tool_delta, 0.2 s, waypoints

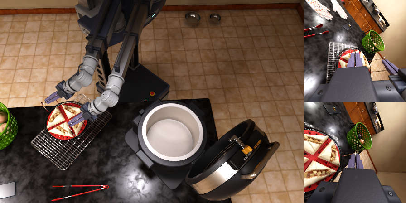R -471 1050 554, -82 54 -20, -56 -67 48, 3. L -340 1052 435, -79 55 -27, -60 -61 51, 3. Camera 1299, 3 88 47, 100 -4 0

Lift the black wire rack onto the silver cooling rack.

R475467527499501499497 L474472525498502500497
